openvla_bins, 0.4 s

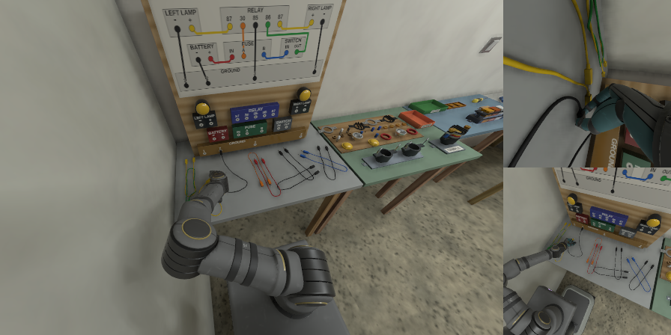R -145 42 846, 36 4 93, -85 -39 35, 1, tips 13 29 104, 13 50 105, 6 37 58. Base. Head -15 48. Camera 669, 0 -67 -74

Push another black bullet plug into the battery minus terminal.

127 125 124 128 128 128 0 128 128 128 128 128 128 128 128 126 128 128 128 128 128
